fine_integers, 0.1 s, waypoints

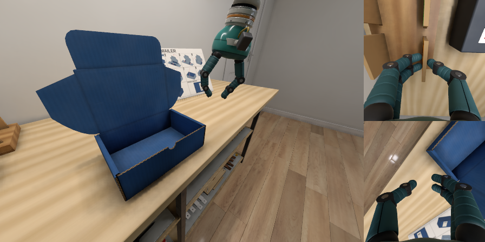R 539 -100 149, 0 17 -98, 0 98 17, 30, tips 0 -24 145, 12 22 147, -12 23 146. L 358 616 94, 1 -1 -100, -70 -72 0, 10, tips 0 14 145, 12 -13 146, -12 -12 147. Base. Head 0 30. Camera 199 0 247, 87 0 -50, 0 -100 0
53887,-9979,14887,76,-31269,-2754,2989,0,-2442,14533,1152,2241,14660,-1151,2274,14624,35778,61571,9419,29041,-11815,201,951,0,1402,14505,1151,-1339,14631,-1152,-1180,14660,0,0,0,-16,5192

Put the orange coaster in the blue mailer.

53911,-9990,14893,77,-31270,-2754,3016,0,-2359,14487,1151,2257,14667,-1152,2370,14634,35779,61605,9383,28953,-12023,114,210,0,1002,14505,1152,-938,14631,-1151,-680,14661,22,21,2,-40,5075
